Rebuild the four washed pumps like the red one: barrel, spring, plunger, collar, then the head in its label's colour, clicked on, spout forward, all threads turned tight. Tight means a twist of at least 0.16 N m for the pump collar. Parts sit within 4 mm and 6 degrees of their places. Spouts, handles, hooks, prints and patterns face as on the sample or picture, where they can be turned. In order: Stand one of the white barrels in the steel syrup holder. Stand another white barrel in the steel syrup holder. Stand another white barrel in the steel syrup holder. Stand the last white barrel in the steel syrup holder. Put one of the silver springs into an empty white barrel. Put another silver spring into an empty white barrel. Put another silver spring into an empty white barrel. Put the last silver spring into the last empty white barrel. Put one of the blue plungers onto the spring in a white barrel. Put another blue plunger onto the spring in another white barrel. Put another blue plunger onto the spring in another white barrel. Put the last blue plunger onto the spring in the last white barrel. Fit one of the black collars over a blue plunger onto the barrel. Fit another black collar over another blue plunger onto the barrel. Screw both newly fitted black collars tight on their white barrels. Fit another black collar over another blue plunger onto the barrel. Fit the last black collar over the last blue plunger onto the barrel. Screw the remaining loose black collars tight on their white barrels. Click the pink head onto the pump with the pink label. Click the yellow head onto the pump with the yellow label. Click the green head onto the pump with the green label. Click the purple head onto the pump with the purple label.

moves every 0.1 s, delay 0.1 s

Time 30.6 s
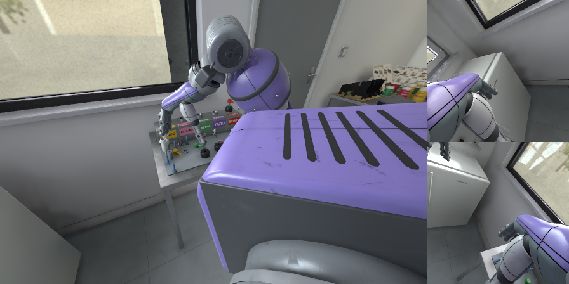C534 R481548331500600500408500539096t515488623i521606624m504606625r487607622e555550339 L394557274500600500592500461096t515512623i521394624m504394625r487393622e410530192 E433534

hold
R500497500 L500496500e501506503
R500489500e497494501 L500488500e503512508
R501480500500500501500e495487501 L501479500500500501500e506512512
R500475500e495481501 L500474500e509508514
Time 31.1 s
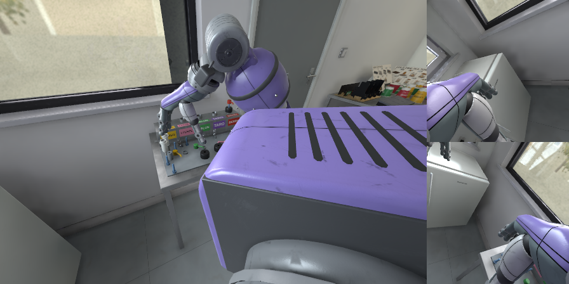C534 R480547331499600500408499539096t515488623i521606624m504606625r487607622e553551340 L393556274500600500592500461096t515512623i521394624m504394625r487393622e411537195 E433534

R500475500e497478501 L500475500e511504514
R500479500e498480499 L500481500e512504513
R500489500500500499500e499489498 L500492500e513509512
R499498500 L500500500500500499500e510513510
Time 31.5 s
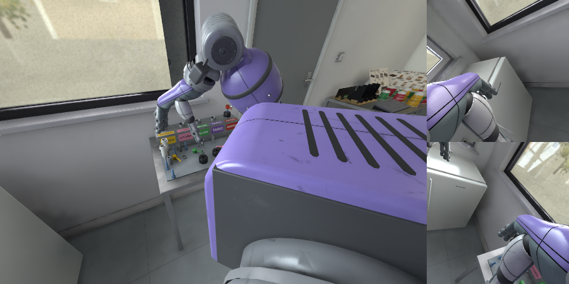C534 R477548333500600500408500539096t515488623i521606624m504606625r487607622e549553341 L390558276499600500592501461096t515512623i521394624m504394625r487393622e412549201 E433534

Le505510506
hold
hold
hold
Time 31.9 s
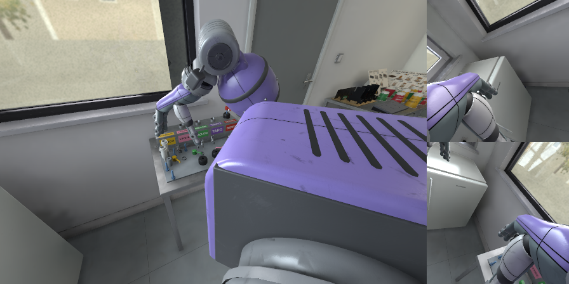C534 R477549333500600500408500539096t515488623i521606624m504606625r487607622e549553341 L390558275500600500592500461096t515512623i521394624m504394625r487393622e414552203 E433534

hold
B502497497
B504494494
B507490490
B509487486
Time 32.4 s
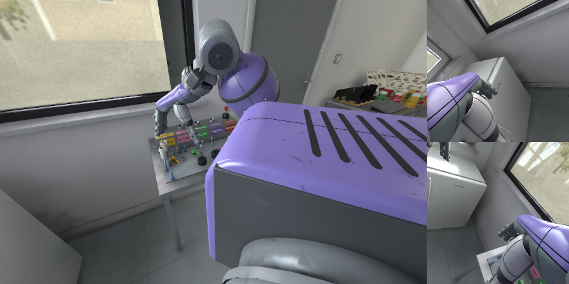C534 R477549333500600500408500539096t515488623i521606624m504606625r487607622e550553342 L390558276500600500592500461096t515512623i521394624m504394625r487393622e413552204 E433534

L499500501 B512483482
B513480480
B515477477
B517475474
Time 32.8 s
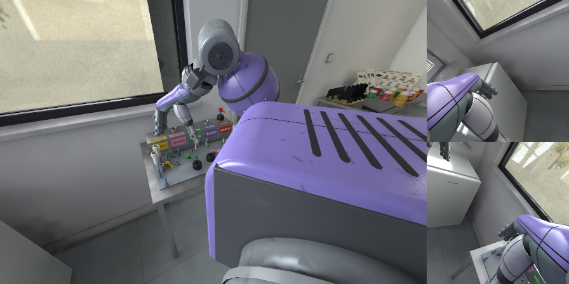C534 R477549333500600500408500539096t515488623i521606624m504606625r487607622e550553342 L390558276500600500592500461096t515512623i521394624m504394625r487393622e413552205 E433534

B520471470
B521469468
B522466466
B523464463
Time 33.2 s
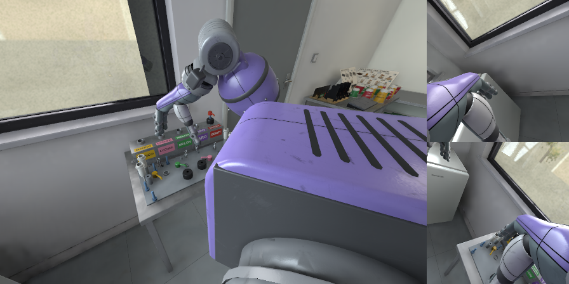C534 R477549333500600500408500539096t515488623i521606624m504606625r487607622e551553343 L390558276500600500592500461096t515512623i521394624m504394625r487393622e413552206 E433534

B524463462
B525461460
B526460459
B526459458
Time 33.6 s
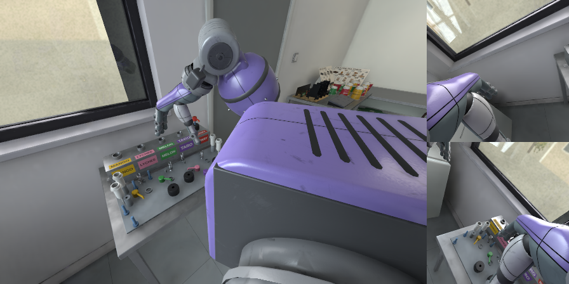C534 R477549333500600500408500539096t515488623i521606624m504606625r487607622e551553343 L390558276500600500592500461096t515512623i521394624m504394625r487393622e413551207 E433534

B527458457
B528457457
B528457456
B527458457
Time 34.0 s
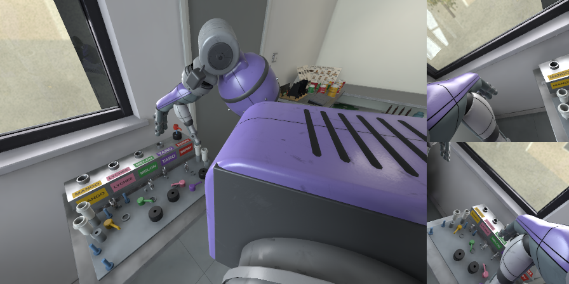C534 R477549333500600500408500539096t515488623i521606624m504606625r487607622e551553343 L390558276500600500592500461096t515512623i521394624m504394625r487393622e413552207 E433534

B527459458
B526460459
B526460459
B525461461
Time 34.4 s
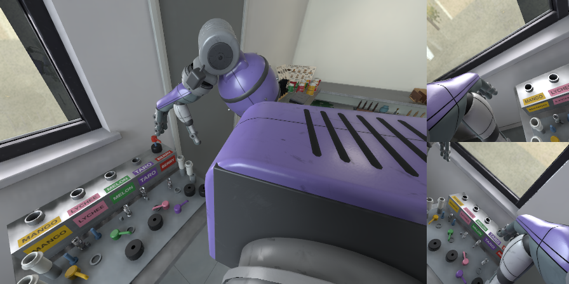C534 R477549333500600500408500539096t515488623i521606624m504606625r487607622e551553343 L390558276500600500592500461096t515512623i521394624m504394625r487393622e413552207 E433534

B523464464
B522466465
B521468467
B520471470
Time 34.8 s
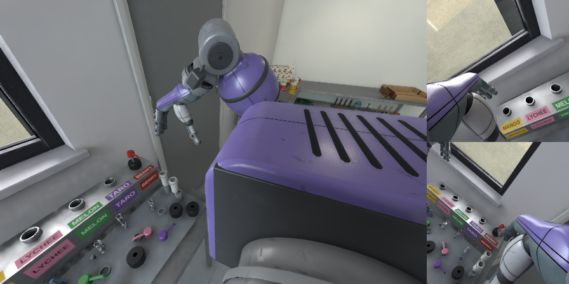C534 R477549333500600500408500539096t515488623i521606624m504606625r487607622e550553342 L390558276500600500592500461096t515512623i521394624m504394625r487393622e413551206 E433534

B518473472
B516476475
B514479479
B512482482
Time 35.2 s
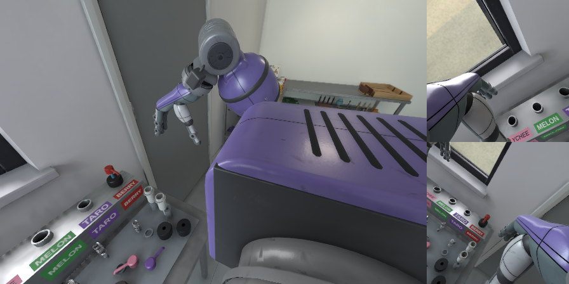C534 R477549333500600500408500539096t515488623i521606624m504606625r487607622e549553341 L390558276500600500592500461096t515512623i521394624m504394625r487393622e414551203 E433534

B510486485
B507490488
B505493492
hold
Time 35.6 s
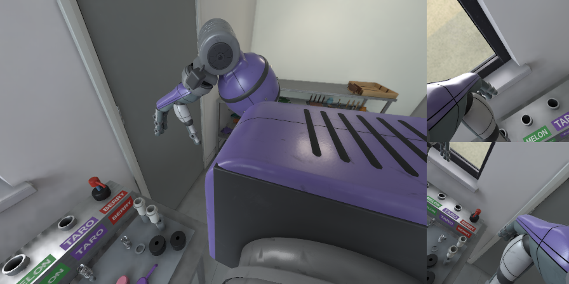C534 R477549333500600500408500539096t515488623i521606624m504606625r487607622e550553341 L390558276500600500592500461096t515512623i521394624m504394625r487393622e414551203 E433534

hold
hold
hold
hold
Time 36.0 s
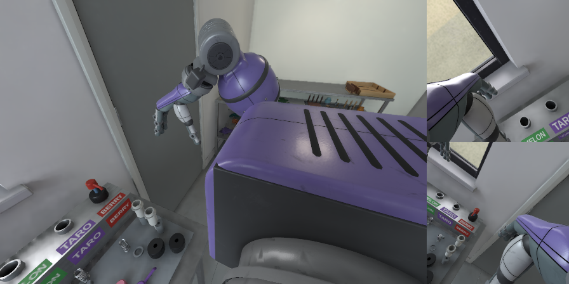C534 R477549333500600500408500539096t515488623i521606624m504606625r487607622e549553341 L390558276500600500592500461096t515512623i521394624m504394625r487393622e414552203 E433534

hold
E509503
E530509
E562519
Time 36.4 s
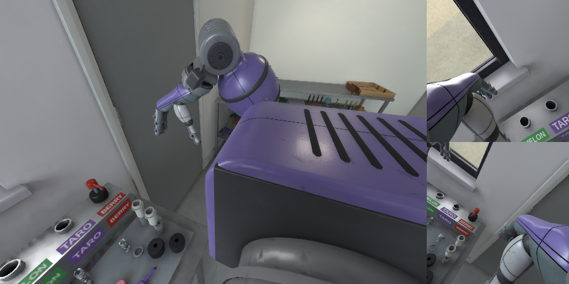C534 R480548333500600500409500542096t515488623i521606624m504606625r487607622e553553339 L392558279500600500591500458096t515512623i521394624m504394625r487393622e413551206 E435535

E597530
E626540
E646546
E653548
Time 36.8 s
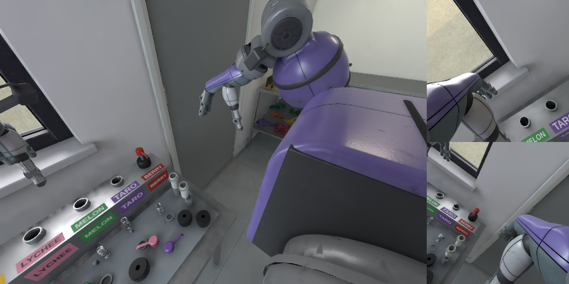C541 R520546335500600500431500572096t515488623i521606624m504606625r487607622e590550314 L418556317500600500569500428096t515512623i521394624m504394625r487393622e411549240 E456541

E648546
E629540
E600531
E564520
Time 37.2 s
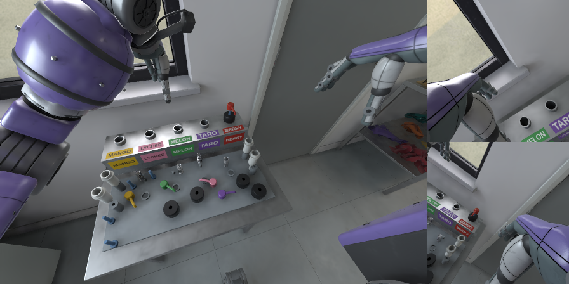C553 R580542304500600500489500599096t515488623i521606624m504606625r487607622e623546245 L488552352500600500511500401096t515512623i521394624m504394625r487393622e436545295 E493553

hold
hold
hold
hold
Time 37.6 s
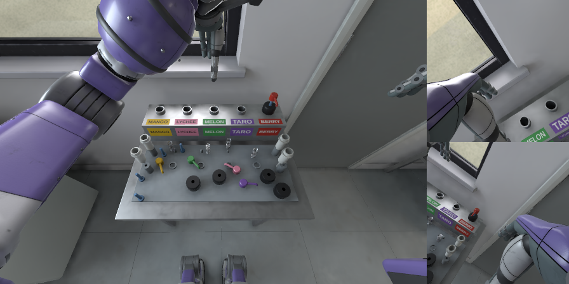C555 R588541295500600500500500600096t515488623i521606624m504606625r487607622e624546231 L502551353500600500500500400096t515512623i521394624m504394625r487393622e444544303 E500555

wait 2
R499502501500499500500 L497501498
R498504503e501499496 L493502496500501500500e488498499
R497506504500497500500e501498495 L486503493500502500500e477497497
R496507505500496500500e501498495 L479504490500503500500e469496495
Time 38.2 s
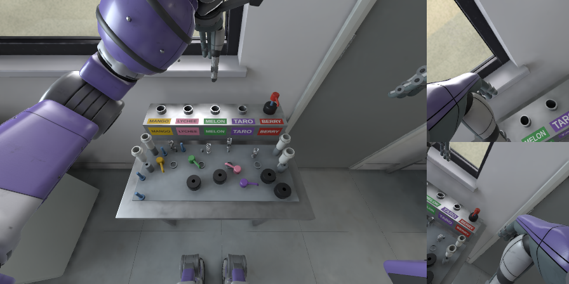C555 R587543296500600500498500600096t515488623i521606624m504606625r487607622e624545230 L499552351500600500498500400096t515512623i521394624m504394625r487393622e439544302 E500555

R495510507500495500500 L471506485500505500500e458496491
R494512509500495500500 L465508481500507500500e449495485
R493514509500493500500 L459509478499508500500e447500479
R492514510500491500500 L457509477499509500500
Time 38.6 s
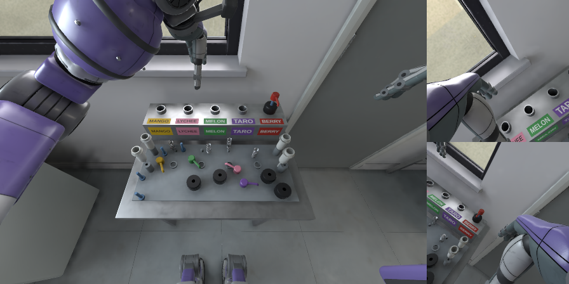C555 R586547299500600500492500600096t515488623i521606624m504606625r487607622e624546229 L488554345500600501491501400096t515512623i521394624m504394625r487393622e420543297 E500555

R492516511500490500500 L455511476499510500500
R492516512500489500500 L456510476500511500500
R491518512500488500500 L454510476500511500500
R491517512500488500500e499504503 L456510477499511500500
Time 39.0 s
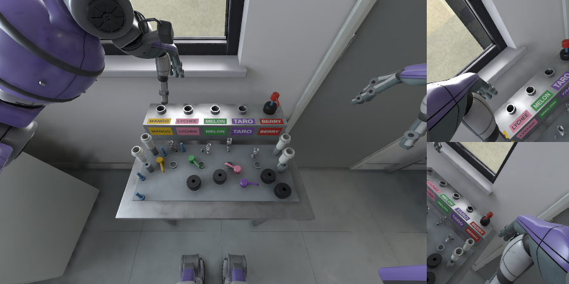C555 R582553303500600500477500597096t515488623i521606624m504606625r487607622e624547229 L469558335500600501476501403096t515512623i521394624m504394625r487393622e400546282 E500555

R491517513501489500500 L455510476499511500500
R492516513501490500500 L455510476499511500500
R492515511500491500500 L455510476500510500500
R493514510500491500500 L455510476500509500500
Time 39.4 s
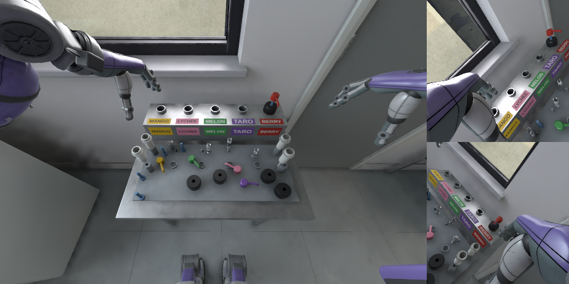C555 R579560308500600500462500593096t515488623i521606624m504606625r487607622e624546231 L451563326500600500461500408096t515512623i521394624m504394625r487393622e383543260 E500555

R493512509500493500500 L459509479500508500500
R494510508500494500500 L465507482499507500500
R496508507500496500500 L472505486499504500500
R497507506500497500500 L479503489500503500500
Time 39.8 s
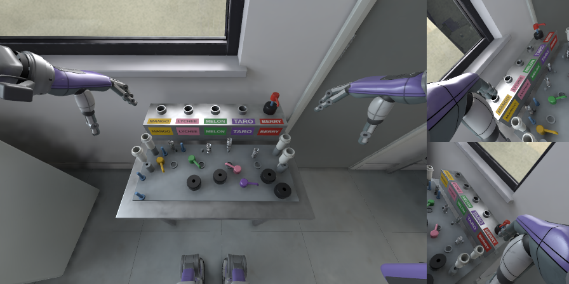C555 R576565312500600500452501588096t515488623i521606624m504606625r487607622e625543233 L434566317500600500451500413096t515512623i521394624m504394625r487393622e375528239 E500555

R498505504 L487503493
R498503503501499500500 L492502496
hold
hold
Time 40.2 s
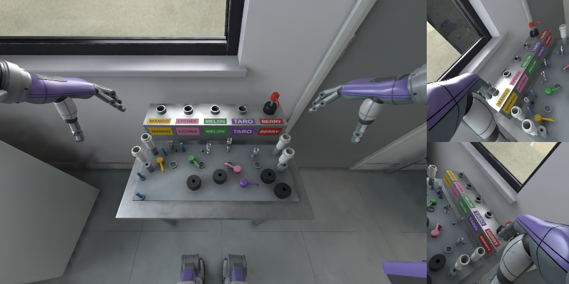C555 R575567314500600500451500587096t515488623i521606624m504606625r487607622e625541233 L430567315500600500450500414096t515512623i521394624m504394625r487393622e374522233 E500555

L500500500
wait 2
Li499500500m500507500r500502500
Li497500500m500533494r500520501
Li495500500m501555473r501552487
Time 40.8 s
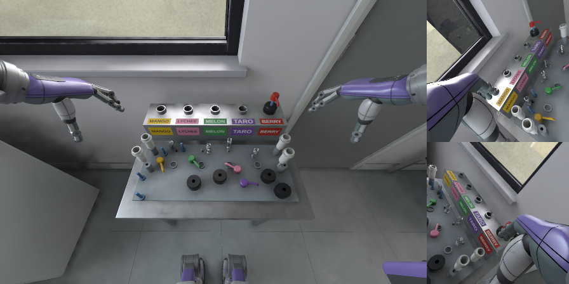C555 R575567314500600500451500587096t515488623i521606624m504606625r487607622e625542233 L430567315500600500450500414096t515512623i520394624m504407625r488400622e374522233 E500555

Lm502549457r502561457
Li497500500m502526462r502540448
Lr502512463
Lm500502493r501501488
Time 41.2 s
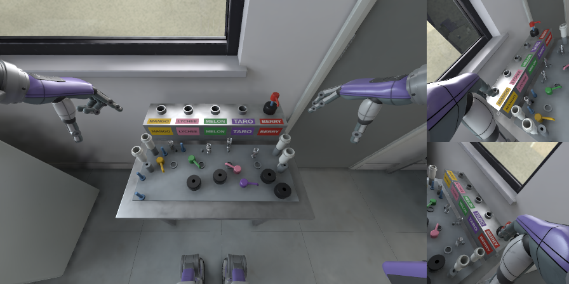C555 R575567314500600500451500587096t515488623i521606624m504606625r487607622e625542233 L430567315500600500450500414071t515512623i515395624m506456580r490460571e374522233 E500555

Lm500500494r500500495
Lm500500496
Ri499500500m500493500r500499500
Ri497500500m500467494r500480501
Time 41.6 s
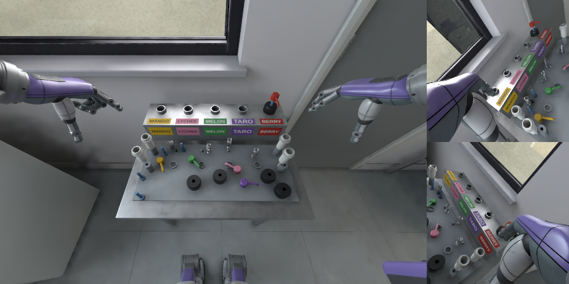C555 R575567314500600500451500587096t515488623i520606624m504601625r487605622e625542233 L430567315500600500450500414072t515512623i515395624m506456575r490460567e374522233 E500555

Ri495500500m501445473r501448487
Rm502451457r502438457
Ri497500500m502474462r502460448
Rr502488463
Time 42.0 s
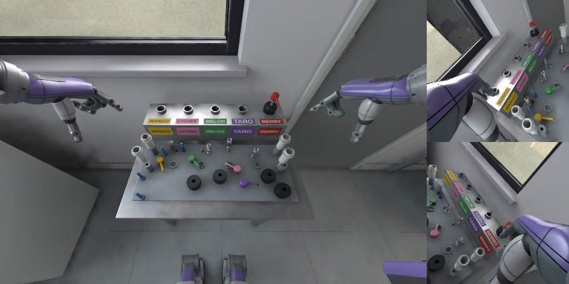C555 R575567314500600500451500587072t515488623i516604624m506545585r489540582e625542233 L430567315500600500450500414072t515512623i515395624m506456575r490460567e374522233 E500555

Rm500497492r501499487
Rm500500494r500500495
Rt500502501i500493502m500500496 Lt500497501i500507502
R499503502t500508501i500488501 L501503502500501500500t500492501i500513501
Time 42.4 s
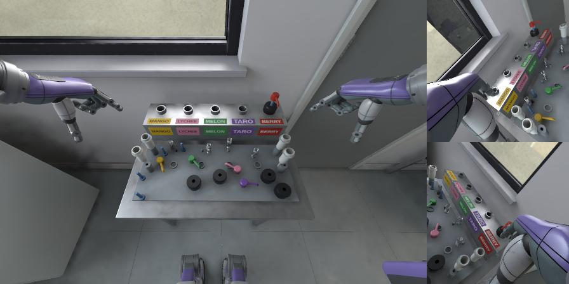C555 R575567314500600500451500587068t515489623i515601625m506543575r490540567e625542233 L430567315500600500450500414068t515511624i515399625m506456575r490460567e374522233 E500555

R497507505t500512501i500485501 L503507504t500489501i500515501
R494514509500502501500t500513501i500489500 L506514508500502500500t500488501i500511500
R492520512500504501500i500489500 L508520512500504500500t500488500i500511500
R490527516500506500500i500488500e496511515 L511528517500506500500t500489500i500512500
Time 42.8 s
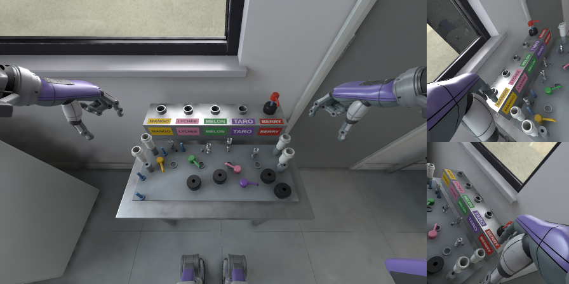C555 R573572317500600500453500588046t515503626i515586626m506543574r490540567e625538235 L432572318501600500447500415047t515497625i515414626m506456575r490460567e375528238 E500555

R488532520501507500500t500503498i500489500 L513533520500508500500t500489500i500510500
R486535522501508501500t500508499i500495500 L514535522501508500500t500489500i500505500
R486533521501507501500t500511500i500497500 L513532520501507500500t500499500i500503500
R488526517501505500500t500511500i500499500 L511527517501506500500t500496499i500508499m500500498r500500498
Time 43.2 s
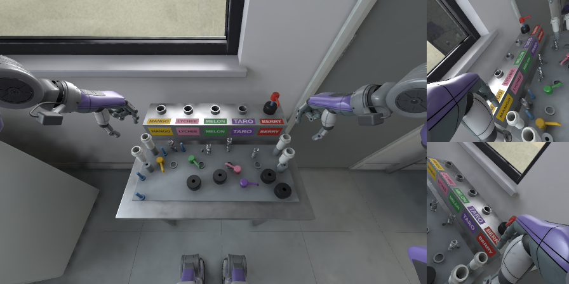C555 R567587326499600501463499593032t515512624i515576626m506543574r490540567e620553243 L438587327501600500437501422031t515486625i515424626m506457574r490460566e379543247 E500555

R491519512501504500500t500502500i500495499m500500499r500500499 L509520513501504500500t500499500i500501500m500500499r500500499
R495512508t500499500i500499500m500501500 L506512509t500496500m500500501
R497507505t500499500m500501500 L504506505500501500500m500500501r500500501
Rt500506500i500496500m500500499 L501502502
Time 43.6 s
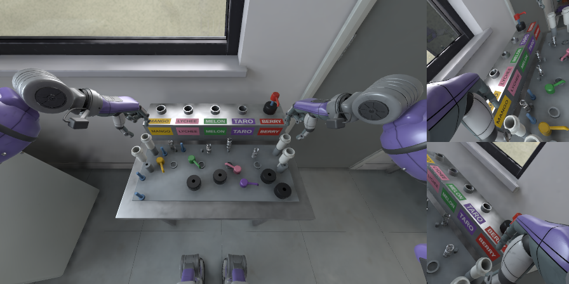C555 R565591329499600501466498594030t515514624i515574625m506544574r490540566e616559246 L440591330501600501435501424027t515483625i515425626m506457574r490460566e382549251 E500555

Rt500503500i500501500m500499500
R500500500t500503500m500500501
Rm500500501 L500500500
R500502500 L500501500
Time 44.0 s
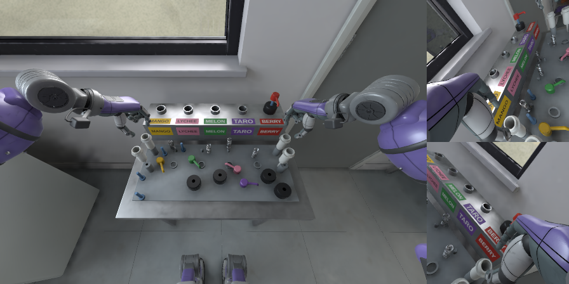C555 R565591329499600502466498594026t515518624i515575625m506544574r490540566e616559246 L440592330501600501435501424026t515482625i515425626m506457574r490460566e382549252 E500555

R501507500500501500500 L500506500
R501513500 L500512501501499500500
R500519500 L500519501
R500523500 L500523500
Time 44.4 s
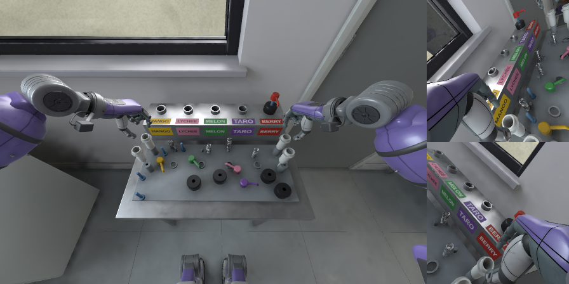C555 R565597329499600501467498594026t515518624i515575625m506544574r490540566e616561245 L440597331501600502435502424026t515482625i515425626m506457574r490460566e382551251 E500555

R500521500 L500521500
R500515500 L501515500
R500508500 L500508500
hold
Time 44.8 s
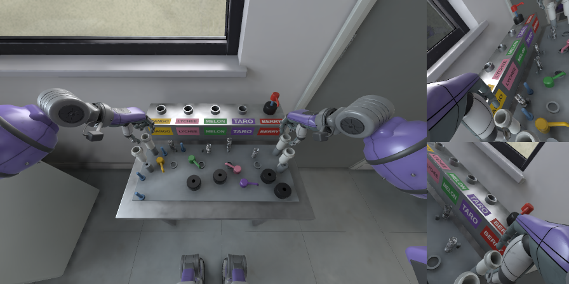C555 R565603329499600501467498594026t515518624i515575625m506544574r490540566e615563244 L440603331501600502435502424026t515482625i515425626m506457574r490460566e383553250 E500555

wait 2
Rt500503500i500497500 Lt500497500i500503500
Rt500505500i500495500 Lt500495500i500505500
Rt500505500i500495500 Lt500495500i500505500
Rt500505500i500495500 Lt500495500i500506500
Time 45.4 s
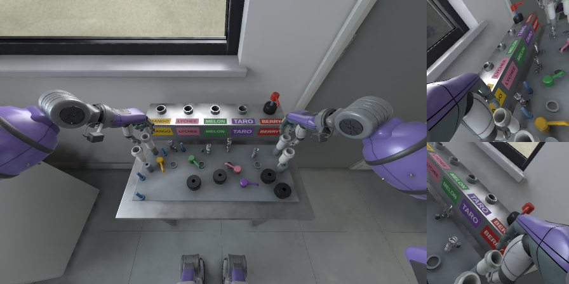C555 R565603329499600502467498594020t516522624i515571626m506543574r490540566e615563244 L440603331501600502435502424020t515478625i515429626m506457574r490460566e383553250 E500555

Rt500504500i500495500 Lt500495500i500505500
Rt499504500i499495500 Lt500496500i500506500
Rt500504500i500495500 Lt500495500i500506500
Rt500501500i500498500 Lt500497499i500504499
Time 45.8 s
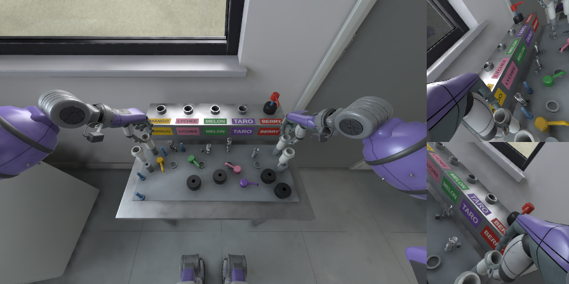C555 R565603329499600502467498594014t515526625i515567626m506543574r490540566e615563244 L440603331501600502435502424014t516475625i515433626m506457574r490460566e383553250 E500555

Rt501506498i501494498m500500499 Lt500491497i501508497m500500498r500500498
Rt501511497i502489497m500500497r500500497 Lt501486496i502513496m500500497r500500497
Rt501515496i502486496 L500499500t501485496i502514496m500500497r500500497
R500496500m500500497r500500497 L501496500m500500497r500500497
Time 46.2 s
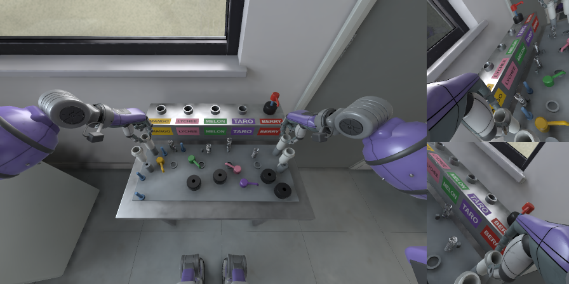C555 R565603329499600502467498594012t515527624i516565625m506544572r490540563e615563244 L440603331501600502435502424012t516473624i516435625m506457571r490460563e383553250 E500555

R500490500i501486496m500500497r500500497 L500490500m500500497r500500497
R500481500m500500497 L500482500m500500497r500500497
R500474501m500500497r500501497 L501474501m500500497r500499497
R497465505500499500500 L504465504
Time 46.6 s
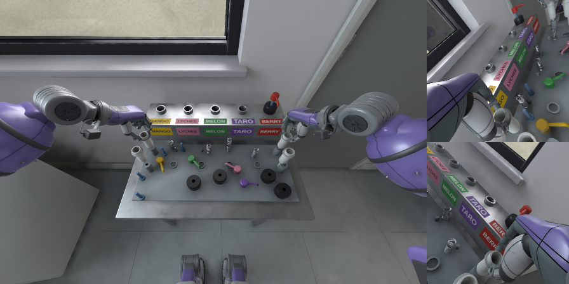C555 R565597329499600502467498594012t515527624i515565625m506544569r490540561e616561245 L440597331501600502435502424012t516473624i516435625m506456568r490460560e382551251 E500555

R491459510m500500497r500501497 L508459509500499500500m500500497r500499497
R481460520500497500500 L518461519499497500500
R473466529499495500500m500500497r500501498 L528465529499496500500m500500497r500499498
R466471536499494500500 L534471536500495500500
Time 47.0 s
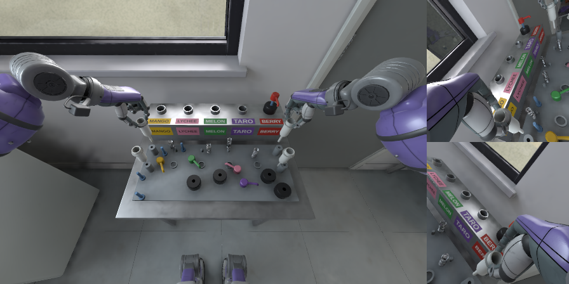C555 R560582335499600502464498593012t515527624i515565625m507544565r490541557e610561260 L446582336501600501437501422012t516473624i515435625m506456565r490459557e388552263 E500555

R464475539500494500500 L536475538500494500500
R461479541501494500500m500501499r500501499 L538480540501494500500m500499499r500499499
R463486539501495500500 L537485539501494500500
R465492537501495500500 L536492537501495500500
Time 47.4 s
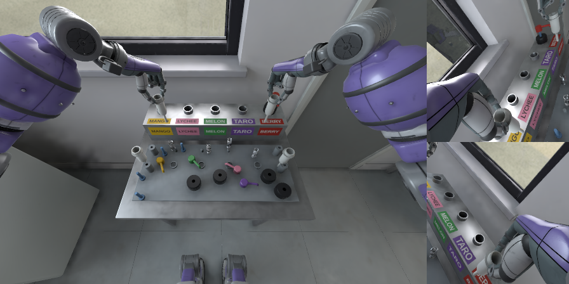C555 R545572351499600501456499590012t515527624i515565625m507544563r490543556e595559280 L461572352501600501444501417013t516473624i515435625m506456563r490457556e403552282 E500555

R469497533501496500500 L532497533501496500500
R476502526501497500500 L525502526501497500500
R482504519 L518504519e518496513
R489505512 L510504511501499500500
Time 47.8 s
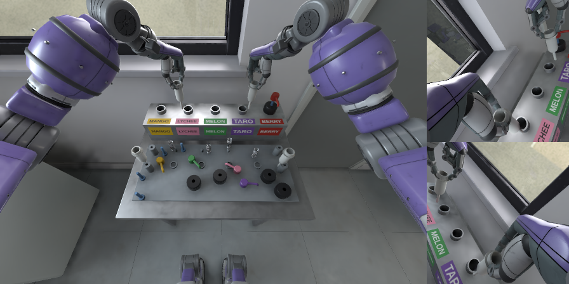C555 R533571364499600501451499587013t515527624i515565625m507545563r490543556e584557289 L473571364500600501448501414013t516473624i515435625m506455563r490457555e415551291 E500555

R494503507 L506503506
L503502503500499499500
R499500501
hold
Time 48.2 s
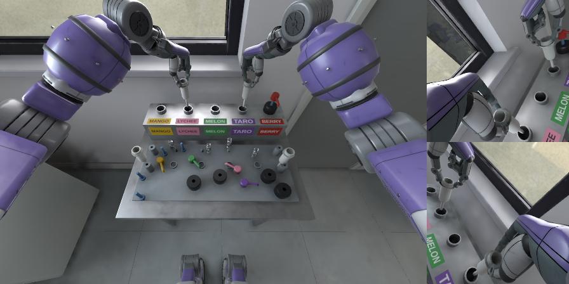C555 R531572366499600501451498587013t515527624i515565625m507545563r490543556e582557290 L475572367501600501449502414013t516473624i515435625m506455563r490457555e417551292 E500555

hold
hold
R501506499 L499506500501500501500
R500514499499499500500 L499513499
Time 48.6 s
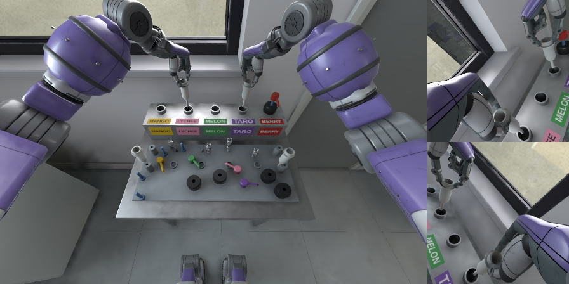C555 R531572366499600502451498587013t515527624i515565625m507545563r490543556e582557290 L475572367501600501449502414013t516473624i515435625m506455563r490457555e417551292 E500555

R500523499 L499522499
R499526500 L500526500
R500524500 L500525500
R500516500 L500517500
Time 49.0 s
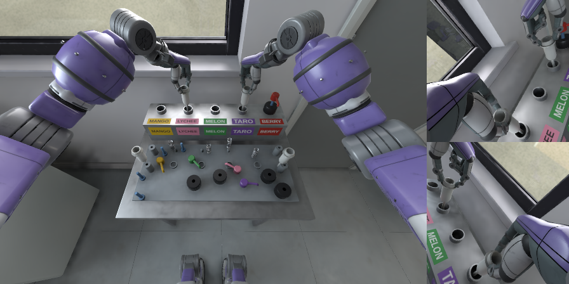C555 R531582366499600501450499587013t515527624i515565625m507545563r490543556e582561288 L475582367500600502449502414013t516473624i515435625m506455563r490457555e416556290 E500555

R500512499 L500512500
R500514499 L500514500
R500522500 L500522500
R500530501 L500530500
